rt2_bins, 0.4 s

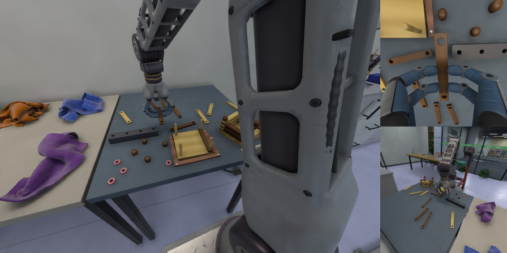R 807 125 67, 0 0 -100, 9 100 0, 14, tips 19 -16 129, 18 14 129, -18 15 129, -18 -16 129. Base. Head -20 39. Camera 330 161 375, 73 -27 -63, -34 -94 0

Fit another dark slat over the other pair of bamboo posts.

0 59 121 145 128 127 125 255 128 128 128 128 128 128 128 128 128 128 128 128 128 128 128 128 128
